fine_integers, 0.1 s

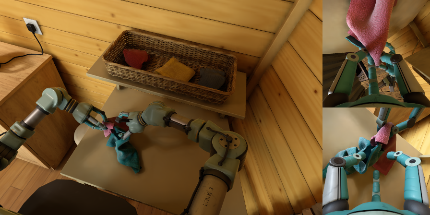R 519 67 132, 2 61 -79, 100 2 4, 56, tips 0 -36 146, 31 18 146, -31 18 147. L 508 149 131, 7 -84 -54, 99 2 10, 5, tips 0 6 147, 11 -8 147, 3 -12 143. Base. Camera 118 -174 874, 60 13 -79, 29 -95 7
51896,6709,13219,-18206,-18863,-6631,5603,0,-3589,14634,3109,1821,14630,-3126,1812,14651,50754,14910,13131,16178,15577,-7787,530,0,568,14728,1112,-753,14731,303,-1247,14332,0,0,0

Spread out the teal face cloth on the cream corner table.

51920,7895,11831,-18219,-18865,-6652,5668,0,-3585,14637,3149,1848,14612,-3157,1843,14611,50739,14915,13135,16188,15569,-7790,4936,0,-2999,11810,-2878,1689,10647,2978,1764,10714,19,-2,-3
